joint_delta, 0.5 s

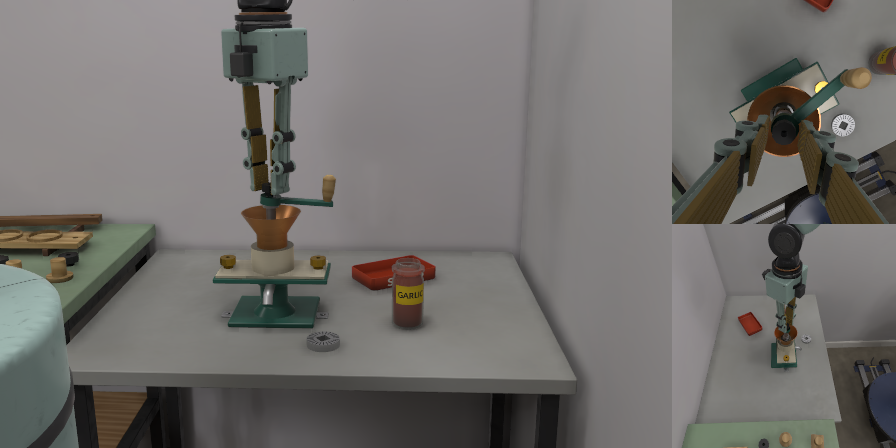R joints 59 44 100 0 37 -156, 444 -683 248, 0 0 -100, -99 -13 0, 36. Torso joints 150. Base. Camera -550 45 512, 72 -64 -27, -66 -75 -1

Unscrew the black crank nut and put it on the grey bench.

R500500499501500949500 B500500500
